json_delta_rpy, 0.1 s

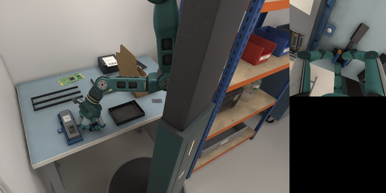R 239 185 830, -1 1 -100, -31 -95 0, 26, tips 0 -21 136, 19 11 137, -19 11 136. Base. Camera -324 528 1555, 48 -61 -64, -75 -66 7

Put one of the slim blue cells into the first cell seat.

{"arm": {"grip": 0.11, "thumb": {"thumb_x": 0.0, "thumb_y": 1.5, "thumb_z": 0.0}, "index": {"index_x": -0.5, "index_y": -1.0, "index_z": 0.0}, "middle": {"middle_x": 1.0, "middle_y": -0.5, "middle_z": 0.0}}}
